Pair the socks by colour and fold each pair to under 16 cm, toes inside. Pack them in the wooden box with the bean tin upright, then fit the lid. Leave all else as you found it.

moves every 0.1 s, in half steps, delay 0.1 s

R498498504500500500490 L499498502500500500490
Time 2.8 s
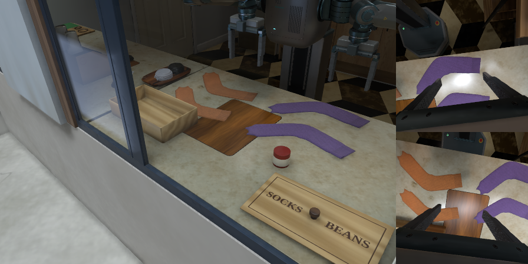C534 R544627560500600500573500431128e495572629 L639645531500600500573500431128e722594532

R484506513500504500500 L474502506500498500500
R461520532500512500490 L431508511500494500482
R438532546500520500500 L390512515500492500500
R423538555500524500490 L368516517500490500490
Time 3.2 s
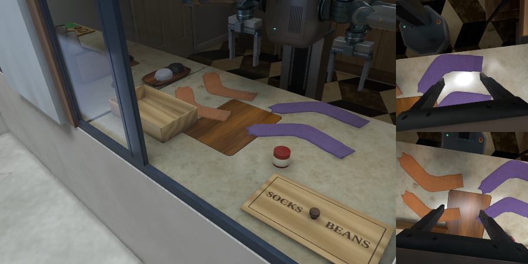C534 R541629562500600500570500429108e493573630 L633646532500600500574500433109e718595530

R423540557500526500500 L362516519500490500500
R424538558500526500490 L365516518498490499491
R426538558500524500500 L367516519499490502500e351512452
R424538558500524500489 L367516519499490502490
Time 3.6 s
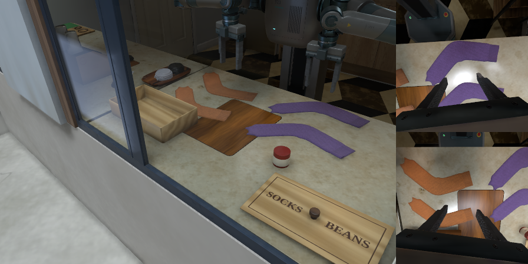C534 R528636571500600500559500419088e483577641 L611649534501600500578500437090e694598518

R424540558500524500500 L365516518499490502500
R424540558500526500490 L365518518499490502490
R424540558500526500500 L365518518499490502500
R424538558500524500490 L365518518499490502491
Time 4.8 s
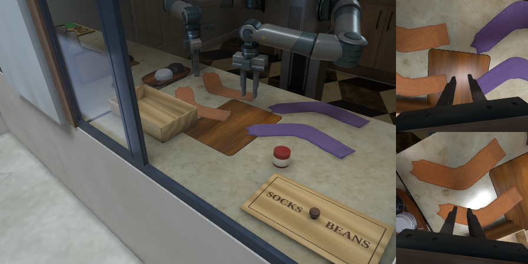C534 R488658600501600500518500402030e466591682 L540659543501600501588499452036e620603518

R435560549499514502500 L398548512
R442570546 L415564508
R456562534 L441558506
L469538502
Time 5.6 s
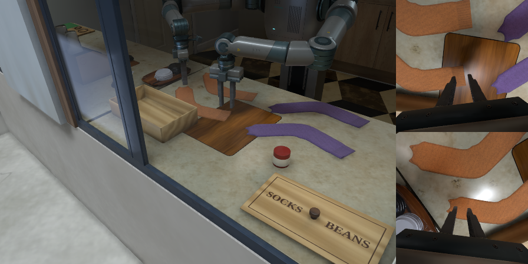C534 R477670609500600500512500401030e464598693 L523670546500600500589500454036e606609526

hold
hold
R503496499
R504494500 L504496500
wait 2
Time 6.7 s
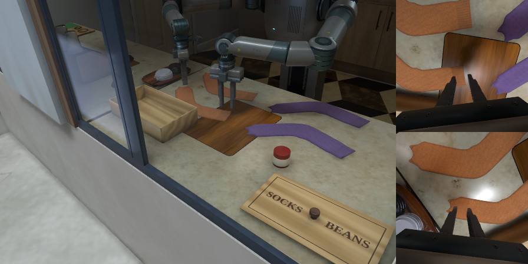C534 R477672609500600500512500401030e464600693 L523673546500600500589500454036e606611526

R502558501 L500558500
R502534501 L502536501
R503516499500502500488 L502516501499500502485
R502502494 L497504503
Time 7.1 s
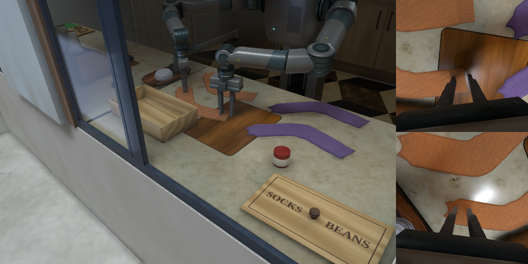C534 R476682609500600500512500401030e464604693 L523682546501600500589500454036e606616527

R503502488500500500490e501498483 L491502507500500500475e484496508
R504502484500500500491 L484502508
R503502482 L484502508
R505502489500500500497 L489502506
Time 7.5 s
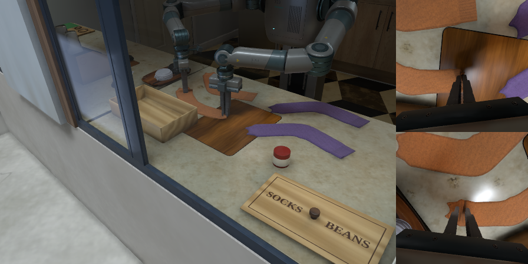C534 R477682607500600500512500401009e465603690 L521682547500600500589500454006e604615528

L494502504
R503502499500500500503
R503502499500500500495 L499502502500500500495
hold
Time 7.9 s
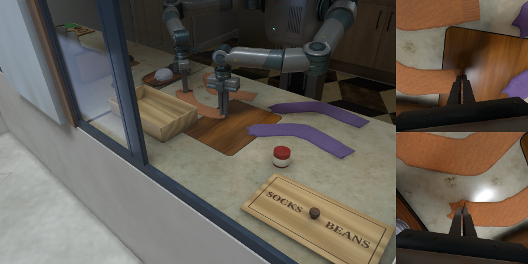C534 R477682606500600500512500401006e465603689 L520682547500600500589500454006e603615529

hold
hold
R504498502 L502498501
R507482505 L505484504
R510464508 L510464508
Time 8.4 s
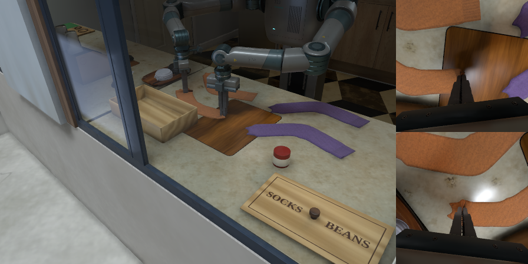C534 R477681606500600500512500401004e465603690 L520682547500600500589500454002e603615529

R513448512 L513446512
R513442512 L512440513
R509456510 L509458510
R507476505
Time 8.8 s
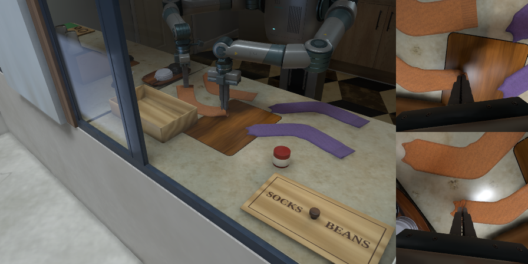C534 R478674607500600500512500401004e464600691 L521674549500600500589500454002e603612528

L504492502
hold
hold
hold
R515468528 L515470526
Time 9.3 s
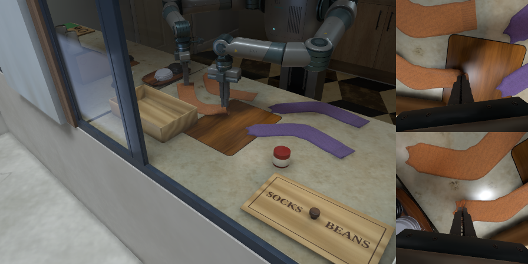C534 R479672608500600500512500401004e464599692 L521672549500600500589500454002e603610528

R527440554 L528440548
R540414577 L538416570
R547410586 L544410577e500458496
R546416584 L545418575e497448497
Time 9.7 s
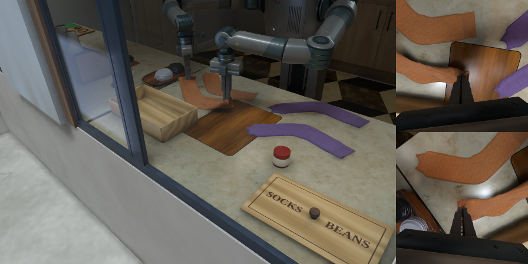C534 R483663616500600499512499401004e464594701 L525663557500600500589500454002e604606526

R547434580 L547434571e500436496
R551468571 L551468564e510456491
R554504563e502502542 L556504558
R559536557e502514533 L559536552
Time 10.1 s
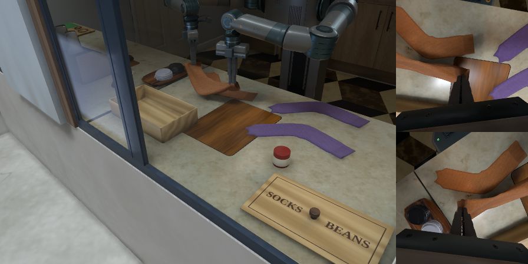C534 R489654628499600499512499401004e464590709 L532654567500600499589500454002e605598526

R559554550 L560554548
R562562549 L560564548
R561566547 L560566548
R561564547 L560566548
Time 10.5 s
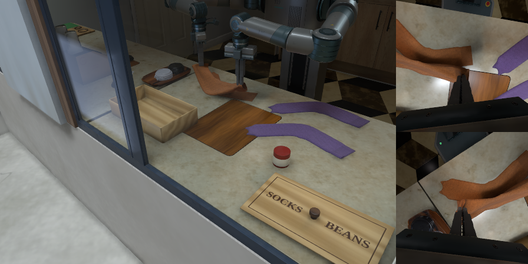C534 R499661636500600500512500401004e465593714 L541661576500600500589500454002e608602524

R561564547 L560566548
R563566547 L561566547
R559562546500500500512 L560562544500500500513
R543540533 L544542531
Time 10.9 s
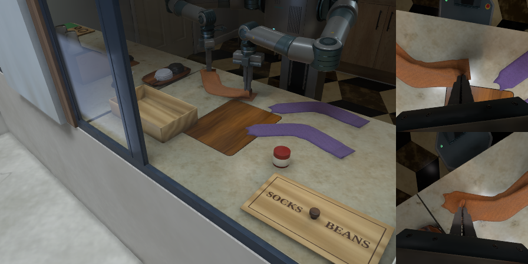C534 R510674645500600500512500401004e465601717 L552674584500600500589500454003e611612524

R523516518500500500519 L524518516500500500515
R508498506 L508498506
R503490499501500498513e499488497 L502490501500500500510
R493482491 L500482496
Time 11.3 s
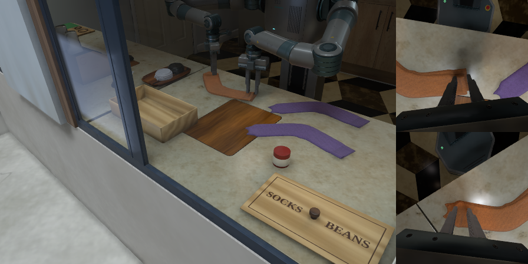C534 R514678648500600500512500401030e465603717 L556678587500600500589500454030e612614524

R483472482500500500513 L496474490500500500510
R477468478 L495468485
R477468478 L493466484
R483476484 L496476488
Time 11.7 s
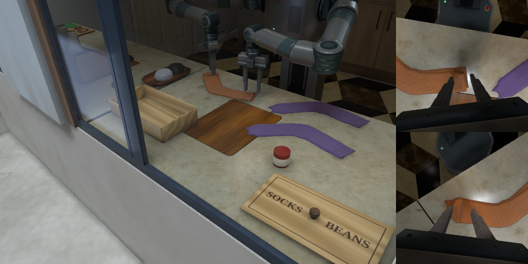C534 R511674646500600500512500401056e465599717 L555674586500600500589500454050e612611523

hold
R499494497
hold
L502498501
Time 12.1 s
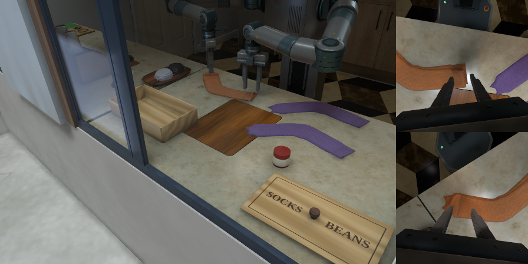C534 R509671644500600500512500401056e465599716 L555672584500600500589500454050e612610523

hold
R502512501 L502512501
R502538501 L502538501
R502558501 L504558502
R502562501 L503562499
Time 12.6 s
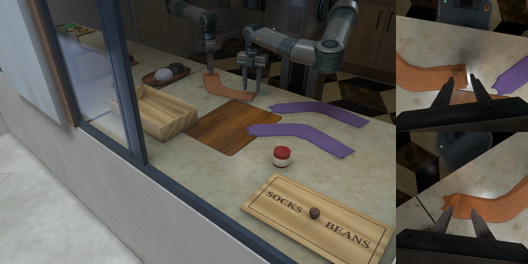C534 R509676644500600500512500401056e465601716 L555676585500600500589500454050e612613523

R502546501 L503548499
hold
R504510500500500500497 L504510502
R503510499500500500496
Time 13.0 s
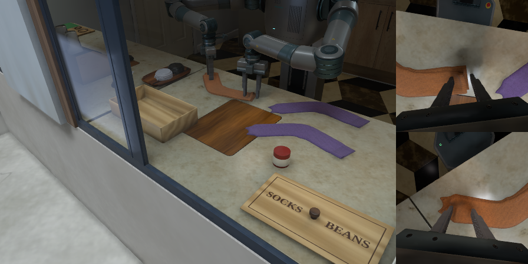C534 R509681644500600500512500401054e465604716 L555681584500600500589500454050e613617523

R504508495500502500490 L499508502501500498486
R503508488498502499490 L493508506
R504508480498502499490 L489508506499500497480
R504508476498500499490 L485508509
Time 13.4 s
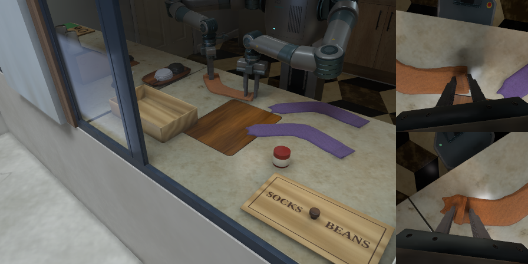C534 R509681643500600500511500401036e465604715 L553681585499600501589501454024e613617524

R504508474500500500490 L485508509499500497490
R504508474497500501490 L483508510499500497490
R505508478497500501490 L486508507501500498495
R503508486497500501490 L491508507500500500495
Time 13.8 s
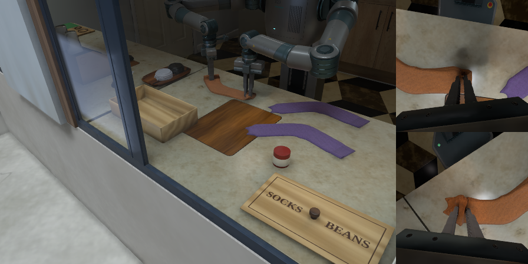C534 R509681639500600501511501401017e465605711 L551681586500600500589500454005e610617525

R503508493500500500492 L497508503
R502508496500500500492
R501508498500500500495
L502508501500500500490
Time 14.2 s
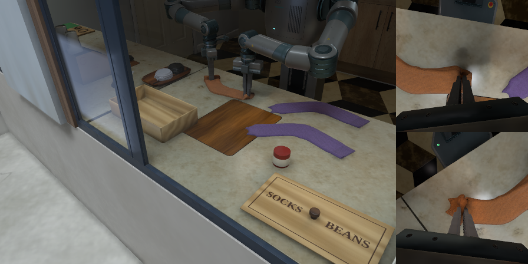C534 R510681638500600501512501401007e465605709 L550681587500600500589500454005e609617526

hold
hold
R501488498e498488499 L499488502
R500454494e497470497 L494454504
R502438490e497464492 L494438504
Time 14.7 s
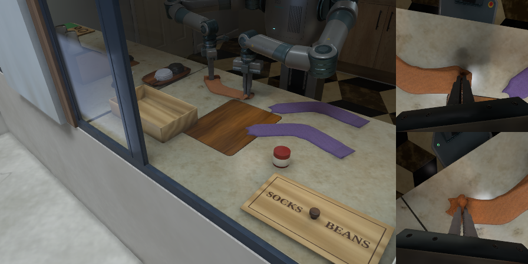C534 R510681638500600501512501401007e465605709 L550681587500600500589500454004e609617526

R505446493e496468494 L496446505
hold
L504492502
hold
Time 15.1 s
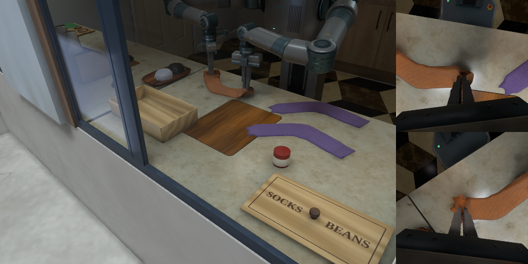C534 R510673637500600500512500401007e464600708 L549674588500600500589500454004e607612526

hold
hold
R512484475493488497500 L501498503505500504500
R525468450486476492500 L499496502510500508500
